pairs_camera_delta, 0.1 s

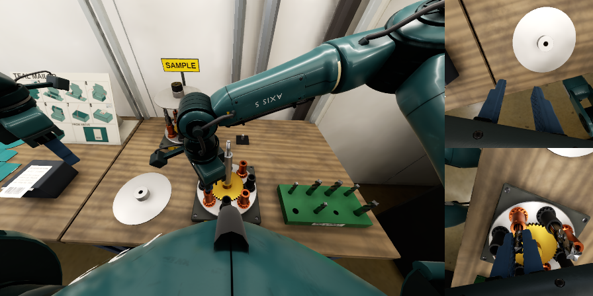R -41 94 390, 0 70 72, -52 -61 59, 11. L -359 16 341, 1 69 72, 85 38 -37, 36. Base. Camera 488, 0 -69 -72

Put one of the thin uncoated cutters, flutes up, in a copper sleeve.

R: position x=+0 y=+3 z=+4 grip=-11 | L: position x=+0 y=+0 z=+0
